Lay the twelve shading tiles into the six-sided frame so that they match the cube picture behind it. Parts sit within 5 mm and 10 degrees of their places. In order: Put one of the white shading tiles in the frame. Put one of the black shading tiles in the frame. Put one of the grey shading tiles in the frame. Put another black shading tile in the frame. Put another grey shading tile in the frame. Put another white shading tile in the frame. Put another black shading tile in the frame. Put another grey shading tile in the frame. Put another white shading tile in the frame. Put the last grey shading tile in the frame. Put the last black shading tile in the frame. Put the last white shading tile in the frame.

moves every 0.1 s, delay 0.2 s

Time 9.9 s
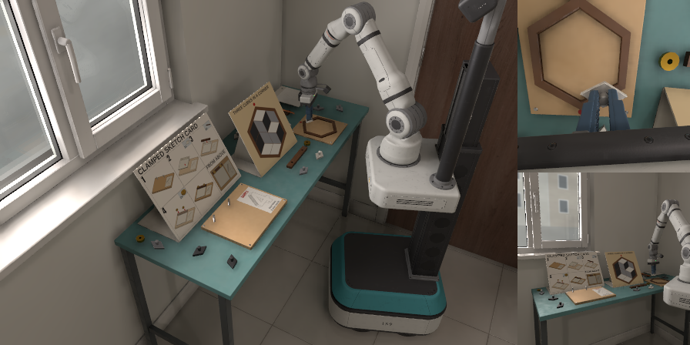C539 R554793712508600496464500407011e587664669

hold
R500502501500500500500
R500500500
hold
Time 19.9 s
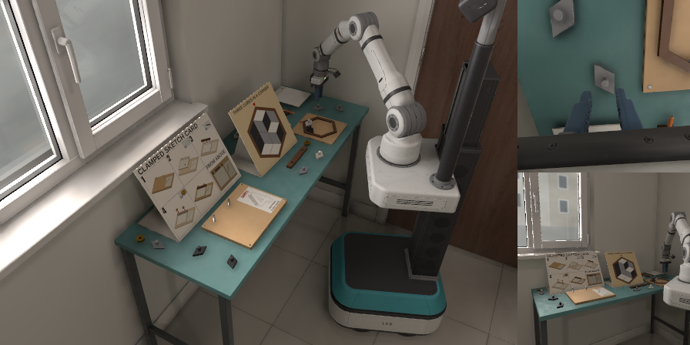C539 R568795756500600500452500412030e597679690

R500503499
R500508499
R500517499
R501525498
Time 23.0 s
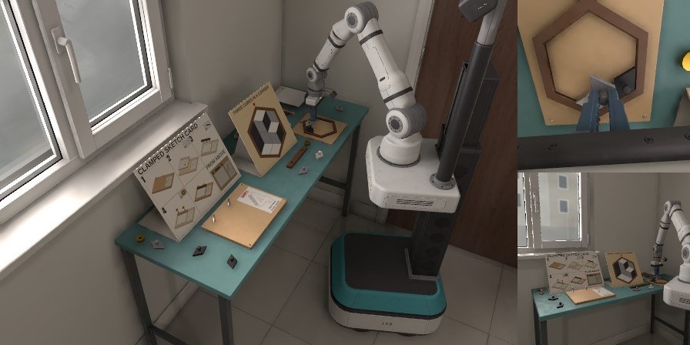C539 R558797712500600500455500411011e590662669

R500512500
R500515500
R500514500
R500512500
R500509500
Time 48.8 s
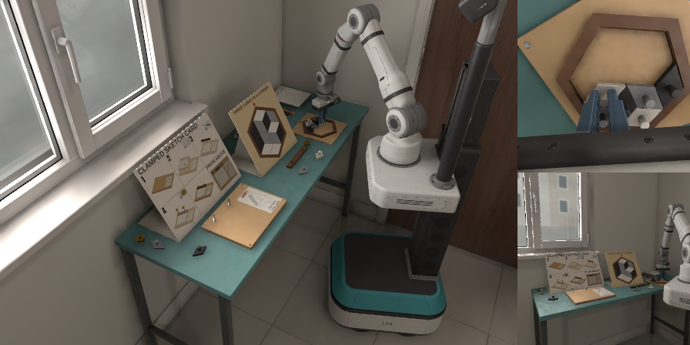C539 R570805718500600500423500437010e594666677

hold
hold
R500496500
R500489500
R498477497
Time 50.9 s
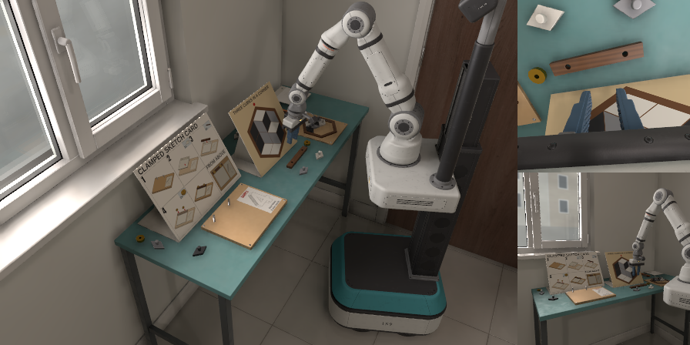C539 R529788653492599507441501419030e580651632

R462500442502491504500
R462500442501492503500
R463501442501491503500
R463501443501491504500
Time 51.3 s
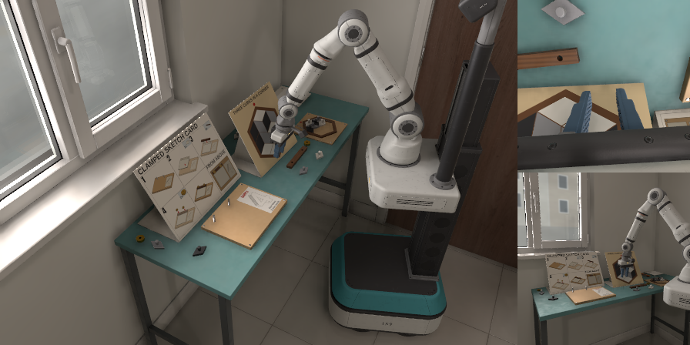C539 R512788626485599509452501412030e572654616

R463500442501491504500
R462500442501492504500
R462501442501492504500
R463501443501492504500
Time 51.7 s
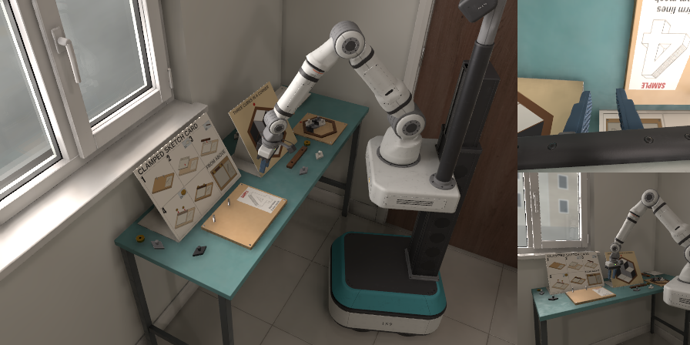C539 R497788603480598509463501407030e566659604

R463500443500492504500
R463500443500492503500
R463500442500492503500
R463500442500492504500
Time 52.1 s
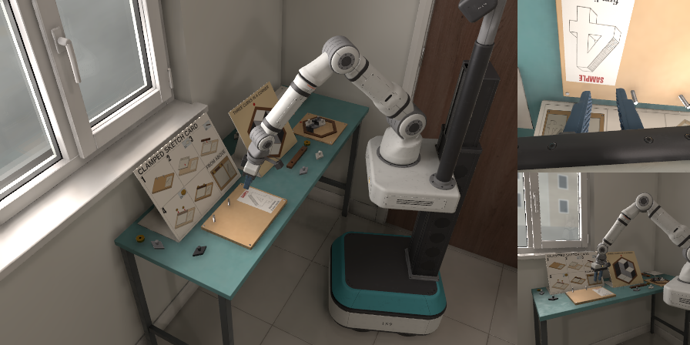C539 R483788582475596508472501404030e561665595

R464500442500493504500
R464500443500493503500
R463500443500494503500
R463501443500494503500
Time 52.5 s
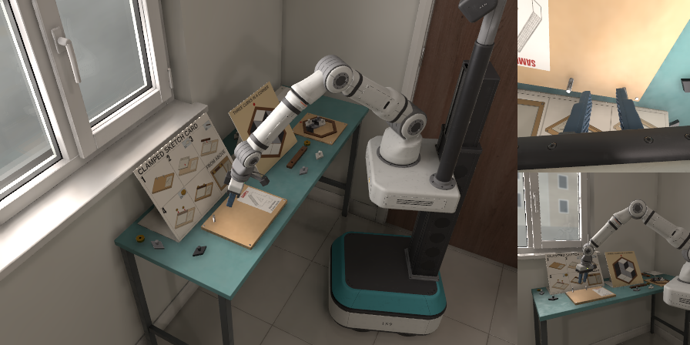C539 R469788558470595505483500401030e555676583

R464503443500495503500
R467506449500496503500
R472511458500496502500
R480513471499497502500
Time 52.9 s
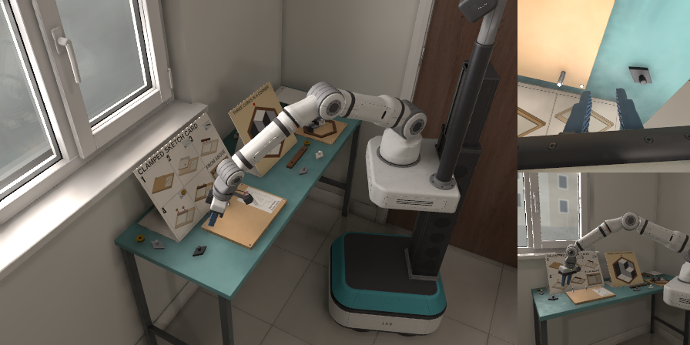C539 R454788535467594503491500400030e549695571

R489514484
R496510494
R499505498
hold
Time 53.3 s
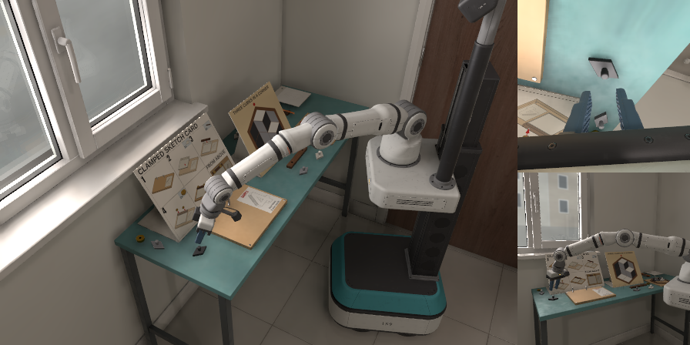C539 R445793522465594502494500400030e545716565

hold
hold
R500505501
R499511501
R499520501
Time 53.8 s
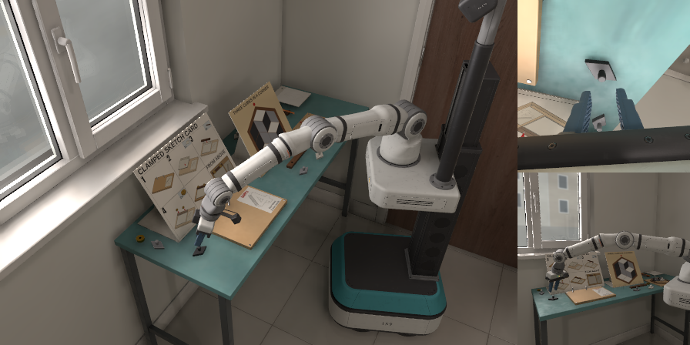C539 R445794521464593502495500400030e545717565

R498524501500499500470
R499522501
R499515501
R499506500
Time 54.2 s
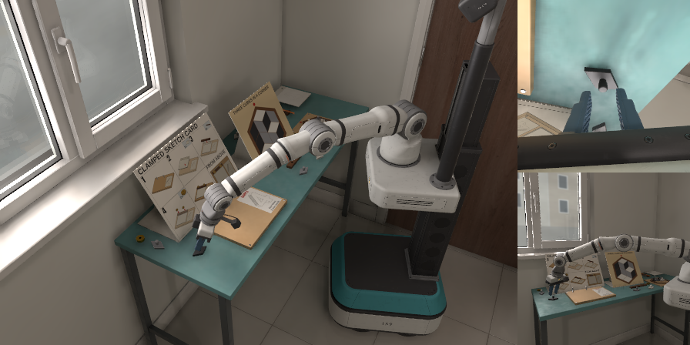C539 R445801522464593501495500400030e544722565

hold
hold
hold
hold
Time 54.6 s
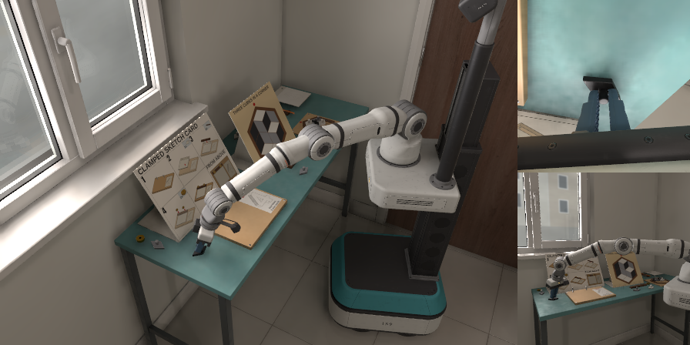C539 R444805522464593501495500400011e543726565

hold
R500493500
R501484501500501500500
R503470504500502500500
R507462511501503500500
R516463525501506500500
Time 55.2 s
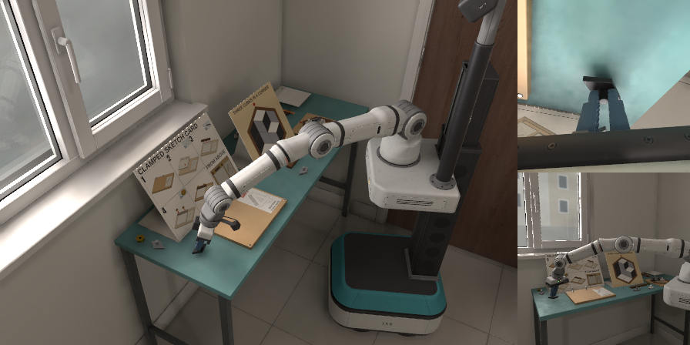C539 R445799522464593502494500400011e544720565

R526472539500508500500
R533484550500510500500
R537493555500512499500
R539500556500514499500
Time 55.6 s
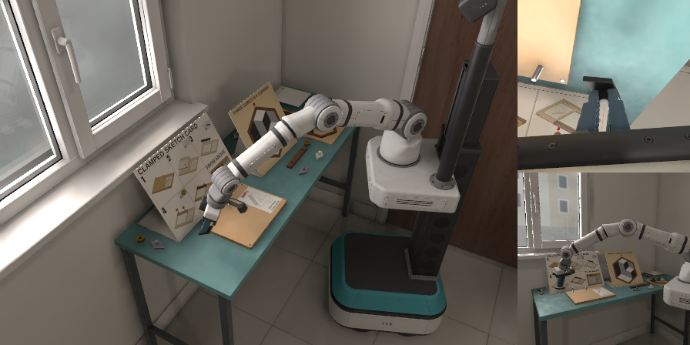C539 R452788534464593505486500401011e548700569

R538500557501515499500
R538500557501516499500
R538500557501516499500
R538501557500517499500
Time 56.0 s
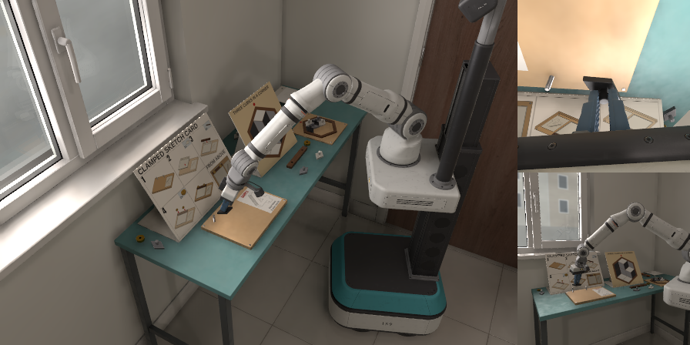C539 R467787556466593512467500405011e555679579

R538500557500518499500
R537500557501519499500
R537500557501519500500
R537500557501519500500
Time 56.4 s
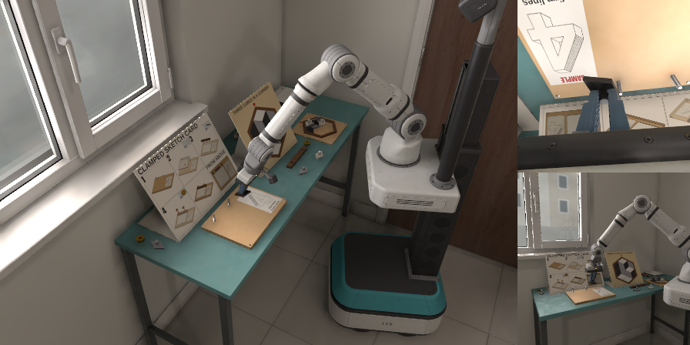C539 R482787580470593519446499416011e561667588

R538500557500520500500
R538500557500520499500
R538500557501520499500
R537500557501520499500
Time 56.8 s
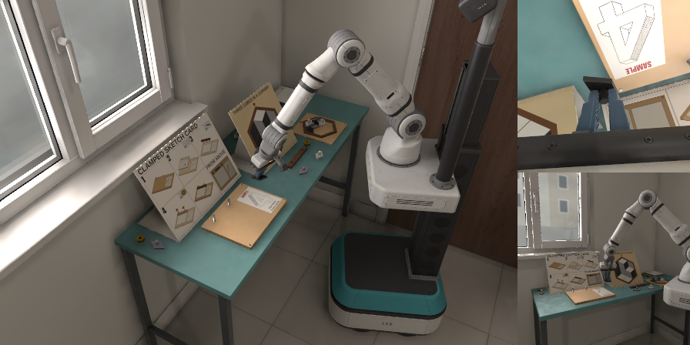C539 R500788606477593527423499436011e567658601

R537499556501520500500
R537499556501519500500
R538500556501519500500
R537500556500519499500
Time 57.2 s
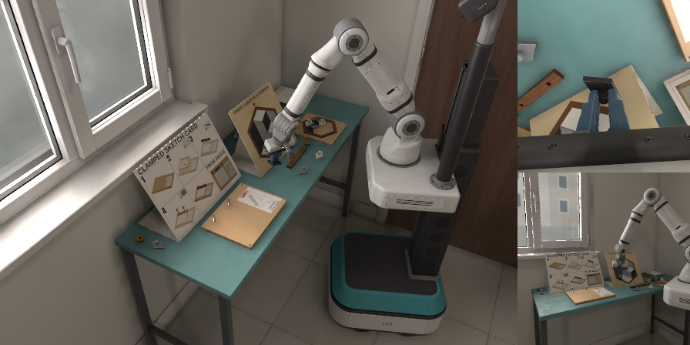C539 R513788626484593532410499457011e571655609

R537500557500519499500
R537499557501518500500
R538499556501517500500
R537499556501516500500
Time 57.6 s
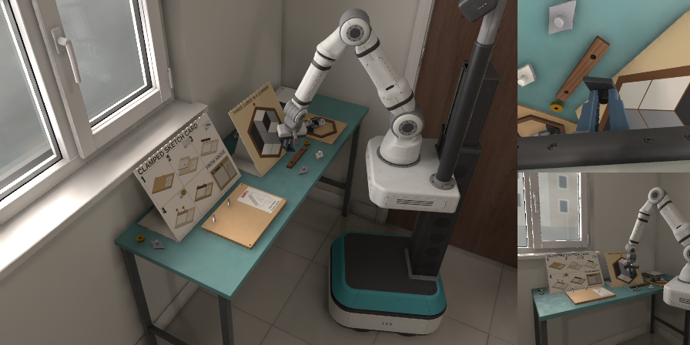C539 R528788649494594534402500482011e575651620

R536500557501516499500
R537500557501515499500
R537500557500514500500
R536502556500512500500
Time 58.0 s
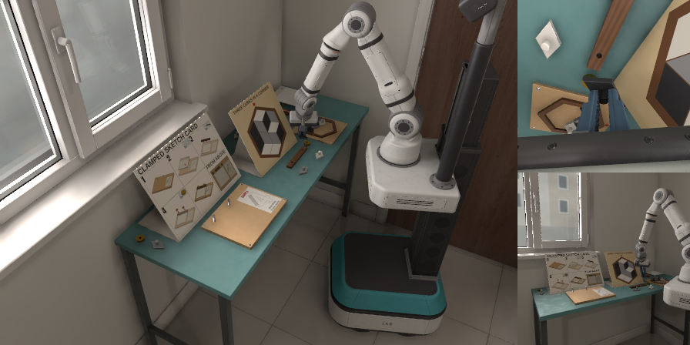C539 R544788672502593535400500505011e581650633

R534505554501511500500
R529512545501509499500
R522517534501507499500
R512517521501504500500
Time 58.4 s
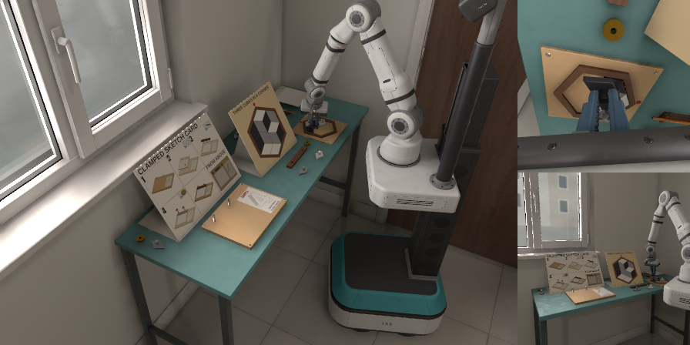C539 R558789694507594534402500522011e586651646

R505514509501502500500
R501508502500501500500
hold
hold
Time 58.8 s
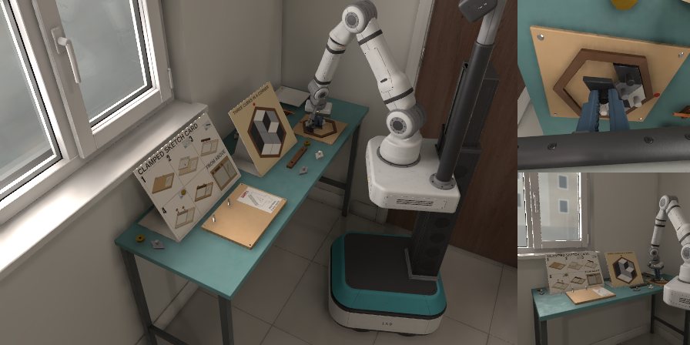C539 R563796701510593535404500527011e585656655

hold
R499505500
R499511500
R499514500
R499513500
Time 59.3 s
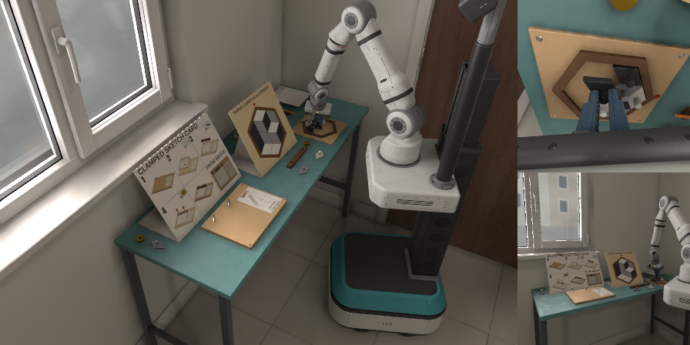C539 R563797701510593534404500528011e584657656

R500511499
R500509500
R499506500
R499503500
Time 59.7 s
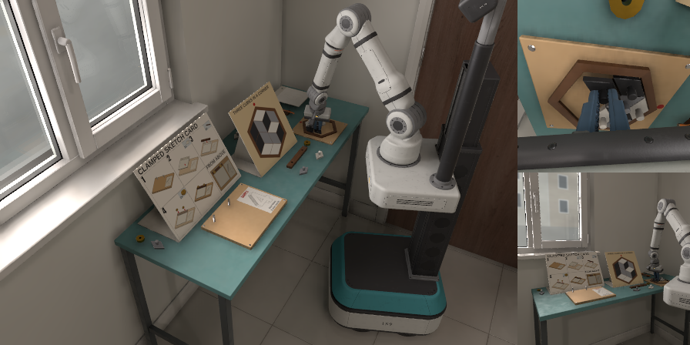C539 R563802701510593534404500528011e581660659

R499501499
hold
hold
hold
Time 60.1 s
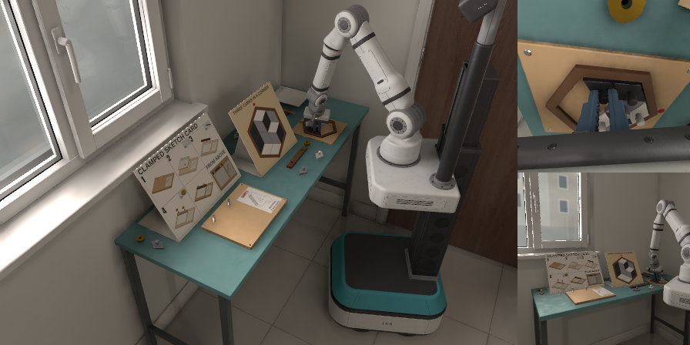C539 R562804701510593534404500528011e580662660

R500500500500500500510
hold
hold
hold
R500496500
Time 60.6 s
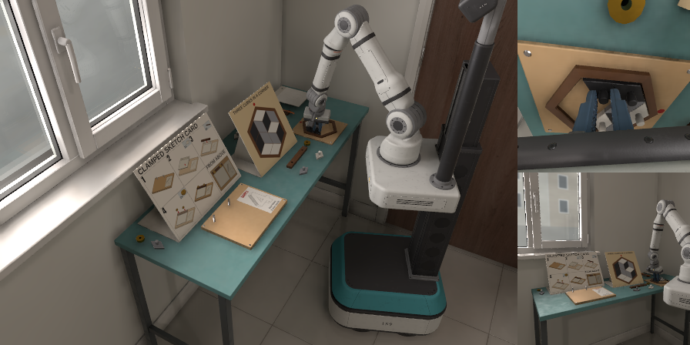C539 R562804701510593534404500528020e580662660

R500490500
R499482495500499500500
R496476487499497500500
R492476473497490501509
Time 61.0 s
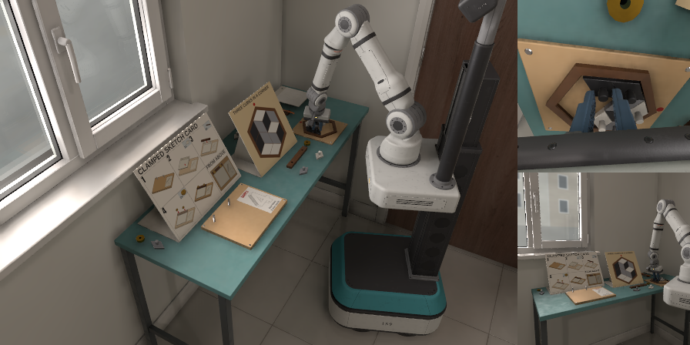C539 R562802701510593534404500528021e581660659

R488483459494482501500
R486491450491474501500
R484497447489469500500
R485500449488468499500
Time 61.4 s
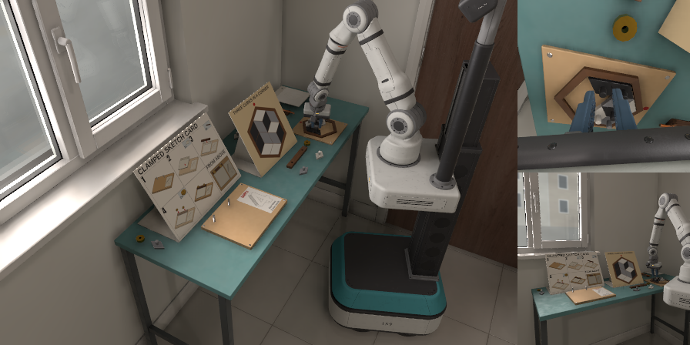C539 R559793691505595532401500514025e585653649

R487501453489469498500
R488501457490471497500
R488501455490469496500
R486501450489466494500
